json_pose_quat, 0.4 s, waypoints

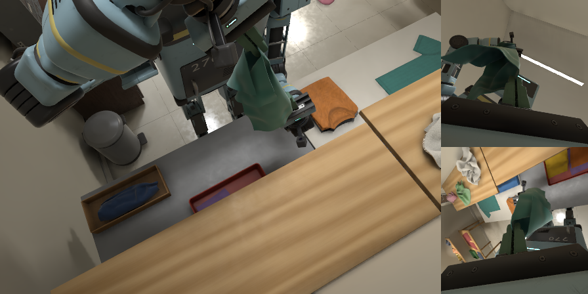R 345 -45 686, 7 51 -86, -13 -85 -51, 2. L 351 52 454, -6 -38 92, 14 91 39, 2. Base. Camera 610 -234 1045, -35 13 -93, 47 88 -6
{"right": {"position": [0.345, -0.045, 0.686], "rotation": [0.265, -0.962, 0.071, -0.017], "gripper": 0.002}, "left": {"position": [0.351, 0.052, 0.454], "rotation": [0.978, 0.196, -0.014, -0.074], "gripper": 0.002}, "base": [0.000, 0.000, 0.000]}

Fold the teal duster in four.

{"right": {"position": [0.346, -0.040, 0.688], "rotation": [0.260, -0.963, 0.073, -0.019], "gripper": 0.003}, "left": {"rotation": [0.980, 0.185, -0.012, -0.075], "gripper": 0.003}}
